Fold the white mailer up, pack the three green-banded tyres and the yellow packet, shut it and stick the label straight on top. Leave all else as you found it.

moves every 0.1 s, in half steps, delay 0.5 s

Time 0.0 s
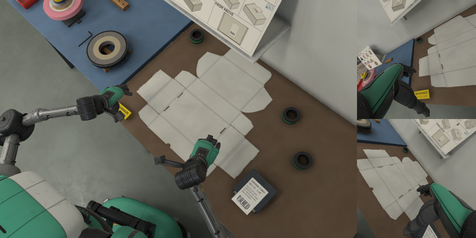C568 R496741311500600499536501593096t515488623i521606624m504606625r487607622l472604602e518722214 L422748364500600499465499406096t515512623i521394624m504394625r487393622l472396602e332727339

hold
B502500496
B508501486
B516502472
B523503459
B529504449
B534504441
B536504436
R502500499 B536504435
B535504438
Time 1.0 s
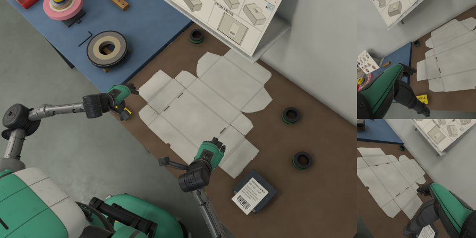C568 R501741308500600499541501591096t515488623i521606624m504606625r487607622l472604602e518722212 L430748366500600500459500409096t515512623i521394624m504394625r487393622l472396602e337727345

B532503444
L499498498 B526503453
B520503464
B512502478
hold
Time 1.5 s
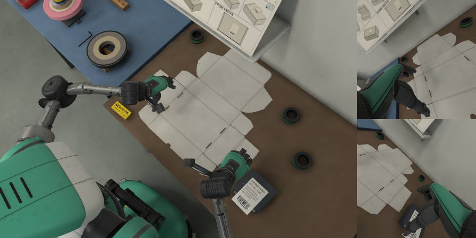C568 R521741300499600499561501579096t515488623i521606624m504606625r487607622l472604602e515722202 L464749372499600499440499420096t515512623i521394624m504394625r487393622l472396602e368727371

hold
hold
hold
hold
hold
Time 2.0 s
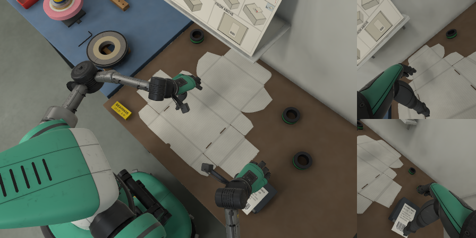C568 R531742293499600499571501571096t515488623i521606624m504606625r487607622l472604602e512722195 L485749371499600499430499429096t515512623i521394624m504394625r487393622l472396602e393727385

Ri499500500m500490500r500497501
Ri497500500m500466493r500476499l501488505
Ri495500500m501445471r501442481l505457504
Ri495500500m502451457r502440455l507438480
Rm502474462r502463451l505451456
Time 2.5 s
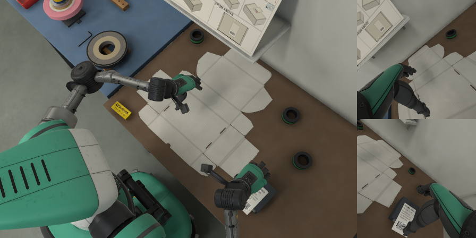C568 R531741292499600499571501571096t515488623i521606624m504606625r487607622l472604602e512722195 L485749371499600499430499429096t515512623i521394624m504394625r487393622l472396602e393727385

Rm501493480r501490468l503479458
Rm500498493r501499489
Rm500500495l500501492
Rm500500496r500500498l500501497
Rr500501496l500500497
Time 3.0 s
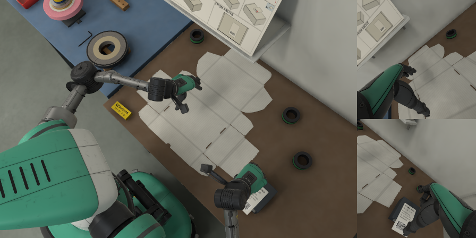C568 R531741292499600499571501571073t515488623i516605624m505547590r489543590l477548596e512722195 L485748371499600499430499429096t515512623i521394624m504394625r487393622l472396602e393727385

hold
Rr500500498
Rr500500499
R495508503500494500500t500505502i500489502 L496506498500508500500
R487524510502480499500t500511502i500483500 L491518494500522500500
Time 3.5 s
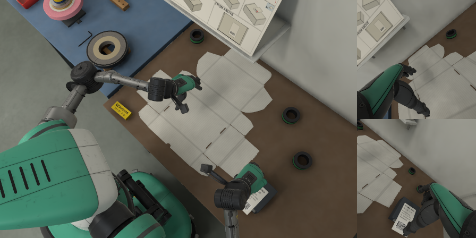C568 R531741292499600499571501571072t515488623i515605624m506544575r490540569l478539561e512722195 L485748371499600499430499429096t515512623i521394624m504394625r487393622l472396602e393727385

R481536514503472498500t500511501i500484496 L488526491500534500500
R477540516504470500500t500511499i500488489 L488528491500538500500
R478538518504470500500t500509495i501489484 L488528491500536500500
R480540517504470500500t500510490i501490488 L488530491500536500500
R480540517503468501500t500512484i501492494 L488530491500536500500
R479540515502468499500t500510486i500497498 L488528491498536501500
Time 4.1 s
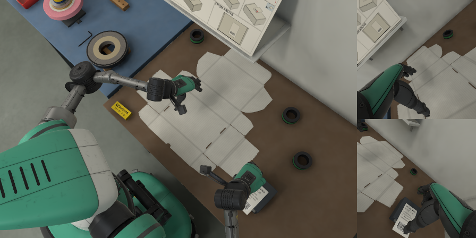C568 R530744293500600500566501575061t515493624i515595625m506544575r490540566l479539559e511723194 L484750370499600500425499434096t515512623i521394624m504394625r487393622l472396602e390728385

R479540515503470498500t500506495i500498499 L488528491498536501500
R480540517504470500500t500503502i501493498m500500498r500500499l500500499 L488528491500536500500
R480538517504470500500t500500499i500499500m500499500r500500499l501500500 L488528491500536500500
R480538517504470500500t501501497r499500500 L488528491500536500500
R478540518504468500500t500500497m500500501r500500501l500500501 L489530490500536500500e483500499
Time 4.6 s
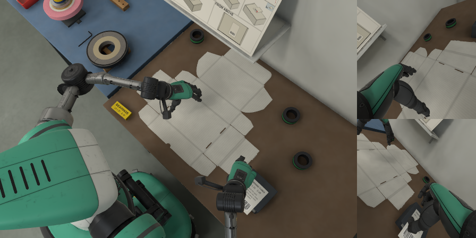C568 R524755298499600503542498591033t516511615i516575608m506544575r490540566l479539559e508733194 L481758368499600500407499464096t515512623i521394624m504394625r487393622l472396602e380732386

R478538518504468500500t500502499 L488530491499536503500
R480538517503470498500t500504499i500497499m500501499r500500499 L488528491499536503500
R480540517502470499500t501509498i502492497m500500497r500500497l501501498 L487530489500536500500
R480540517503470501500t500501500i500499500m501500500r500500499l501500500 L488528491500536500500
R478538518504470500500i499504501m500500501r500500501 L488528491500536500500
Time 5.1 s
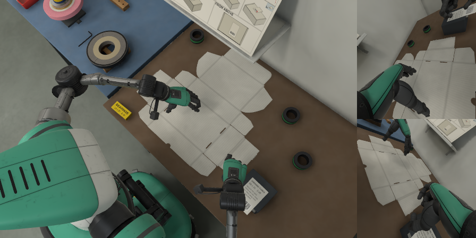C568 R518765302499600506514494599025t516518608i517572607m506543574r490540566l479539559e506738194 L478766365499600501400499498096t515512623i521394624m504394625r487393622l472396602e374734385

R478538518504470500500t500497501l500500501 L488530491500536500500
R480538517504468500500 L488530491500536500500
R480540517504468500500 L489528490498538501500
R480540517502470499500 L489528490499538503500
R484530512502478499500 L491522494501528502500
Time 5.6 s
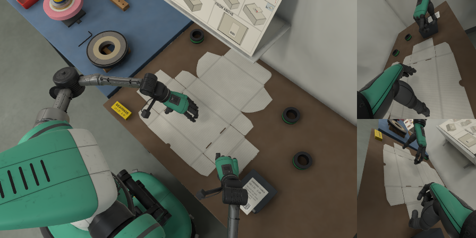C568 R512776307497600508485492598016t517524606i518567606m506544573r490540565l479539558e506745198 L474774363498600501405498531096t515512623i521394624m504394625r487393622l472396602e371736385

R491514505502488499500 L493510497500512500500
hold
hold
hold
hold
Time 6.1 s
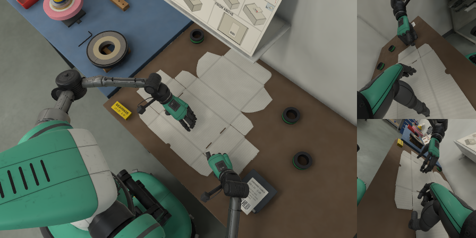C568 R506787312495599510457488589022t517521607i517573607m506544574r490540566l479539560e505753206 L471782360498600501422498562096t515512623i521394624m504394625r487393622l472396602e373739384

hold
R502498499
hold
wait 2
Ri503494503
hold
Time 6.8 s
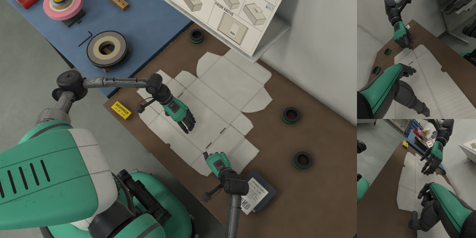C568 R505789312494599511452488587022t517521607i517573607m506544574r490540566l479539560e505754207 L470783360498600501425498566096t515512623i521394624m504394625r487393622l472396602e373739383

Ri503494503
Ri503511503
Ri502512504
Ri502512503
Ri501512502
Ri501513501
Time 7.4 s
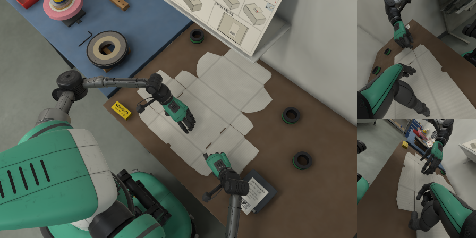C568 R505789312494599511452488587020t517521607i519568610m506544574r490540566l479539560e505754207 L470783360498600501425498566096t515512623i521394624m504394625r487393622l472396602e373739383

Ri501513500
Ri501513499
Ri501513499
Ri501513498
Ri501513497
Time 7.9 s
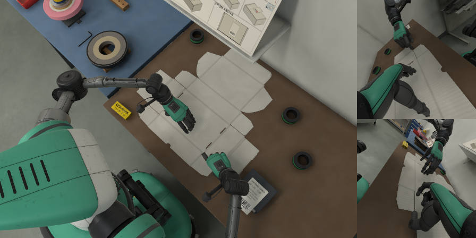C568 R505789312494599511452488587028t517521607i522585615m506544574r490540566l479539560e505754207 L470783360498600501425498566096t515512623i521394624m504394625r487393622l472396602e373739383

Ri501512497
Ri501509498
R499500498i500507499
Ri500506499
Ri500505499
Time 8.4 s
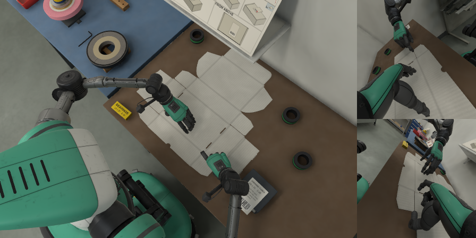C568 R505789312494599511452488587039t517521607i524606614m506544574r490540566l479539560e505754207 L470783360498600501425498566096t515512623i521394624m504394625r487393622l472396602e373739383

Ri501505498
Ri501505498
R498500501i500505499 L501514502
R498502501i500504499 L504542502
R501504502i500504499 L503552501
R501506502i500505498 L500542500
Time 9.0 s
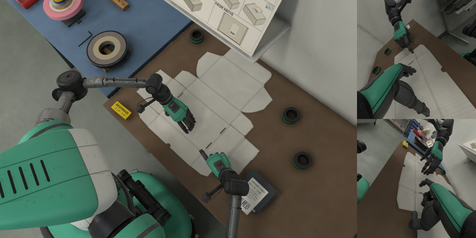C568 R505789312494599511452488587047t517521607i524622610m506544574r490540566l479539560e505754207 L470783360498600501425498566096t515512623i521394624m504394625r487393622l472396602e373739383

R501504502i500505498 L500532500
R500504500i500505497 L500528500
R500506500i501505496 L498530501
R501508502i501505496 L497528502
R502518503i501504496 Lm499498502
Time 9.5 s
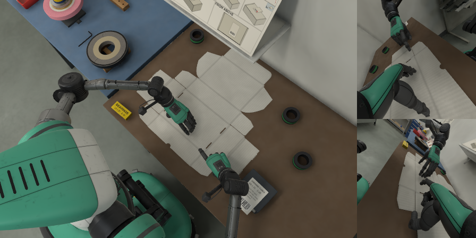C568 R505789312494599511452488587050t516521607i525629608m506544574r490540566l479539560e505754207 L471790360498600501425498566096t515512623i521394624m504394625r487393622l472396602e373742382

R501534506i500503498
R500542504 Lm498498503
R500540504 Lm498497503
R502528503500502500500i500500499
R502522499i500501498 Lm497497502
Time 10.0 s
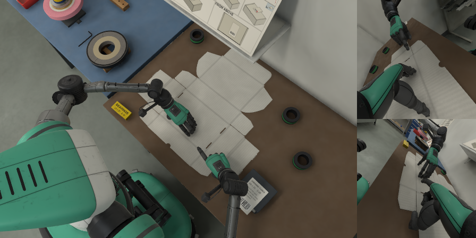C568 R505791312495599511452488587054t516521607i526637603m506544574r490540566l479539560e504755207 L471794360502600500425501566096t515512623i521394624m505395624r487393622l472396602e372744381

Ri500500499 Lm497496502
R501520502
hold
R496516505496498500500
R489510509489498497500
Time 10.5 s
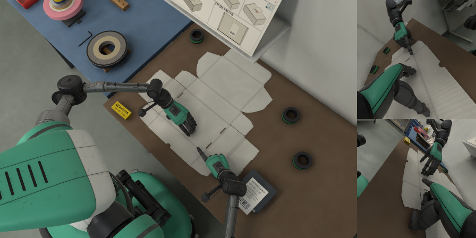C568 R505798313495599511453488587056t517521606i526640601m506544574r490540566l479539560e502757208 L471794360503600500425502566096t515512623i521394624m505395625r487393622l472396602e372744381

R485504514488500496500 Lm497495501
R486502516
R491500512 Lm497494500
R494498509
R497490507505500504500
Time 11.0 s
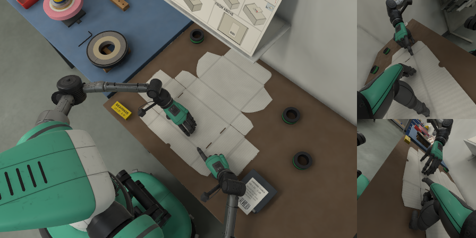C568 R504798313496600509452491587055t516522606i526640600m506544574r490540566l479539560e503757209 L471793360503600500425503566096t515512623i521394624m504395626r487393622l472396602e371744381

R497476507510500505500 Lm497493500
R495462508515500510500
R492456510519500512500 Lm496493500
R486456516519500512500 Lm496492500
R482456520517500508500 Lt501500500
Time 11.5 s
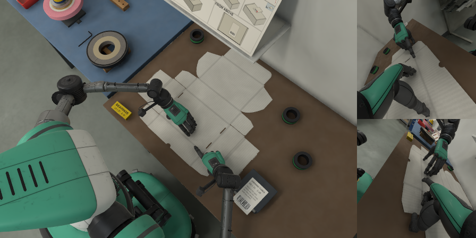C568 R502798314499600503452497588059t515518608i526640600m506544574r490540566l479539560e504758212 L471793360503600500425502566096t515512623i521394624m505395626r487393622l472396602e371744381

R492468510512500509500
R516490488509500506500
R526510470504510502500 L501514502m496492500
R512520462501524502500 L503490501m496493501e514486508
R496526463498532501500 L518474515
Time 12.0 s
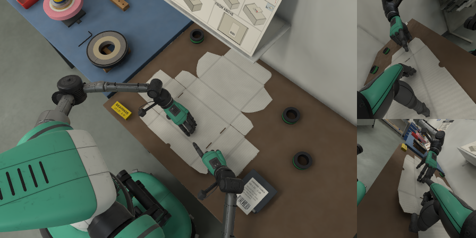C568 R501788316492598516453482586060t515517608i526640600m506544574r490540566l479539560e503757209 L471793360503600500425502566096t515512623i521394624m504395625r487393622l472396602e371744381

R489524462497534499500 L544464541t500501500m500502500
R483522468496534498500 L562474563t499500500m503506500
R480522479495534499500 L571490574m503506500
R479520492493534500500 L564508567
R477516500491532501500 L546522545m501502500
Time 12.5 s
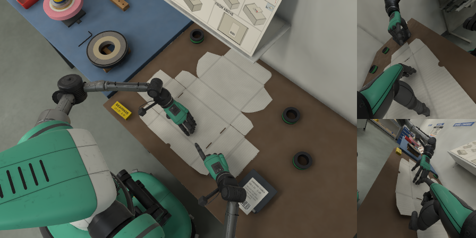C568 R502786312490597523461475588056t516521607i526640600m506544574r490540566l479539560e501753200 L471793360500600500425500566096t516512623i521394624m501388625r487393622l472396602e372743382

R475518506491532501500 L523534523
R480522510492534498500 L508540509
R487518510495528499500 L499534503
R495510508497514499500 L496528500
hold
